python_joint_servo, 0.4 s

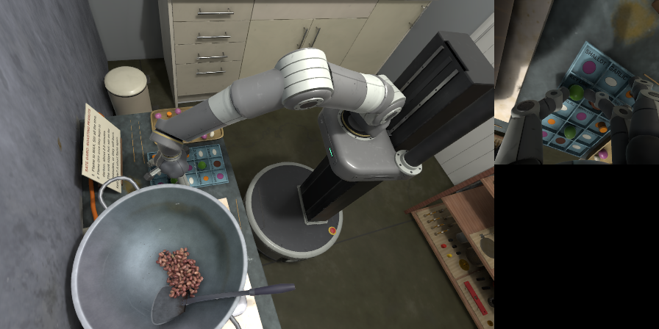R joints -22 58 -23 87 19 47 25, 668 60 31, 1 0 -100, 61 -79 0, 24, tips 0 -25 175, 30 100 174, 0 22 178, -30 101 174. Torso joints 775. Base. Camera 615 505 950, -21 -47 -86, -98 11 18
arm.servo_j([-0.382, 1.018, -0.407, 1.526, 0.328, 0.822, 0.431])
arm.gripper.move(0.024)
arm.move_thumb(0.000, -0.025, 0.175)
arm.move_index(0.030, 0.100, 0.174)
arm.move_middle(0.000, 0.022, 0.178)
arm.move_ring(-0.030, 0.101, 0.174)
torso.move(0.775)
base.move(0.000, 0.000, 0.000)

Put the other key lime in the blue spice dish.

arm.servo_j([-0.383, 1.017, -0.408, 1.526, 0.327, 0.823, 0.432])
arm.gripper.move(0.032)
arm.move_thumb(0.000, -0.030, 0.176)
arm.move_middle(0.000, 0.026, 0.178)
arm.move_ring(-0.030, 0.101, 0.173)
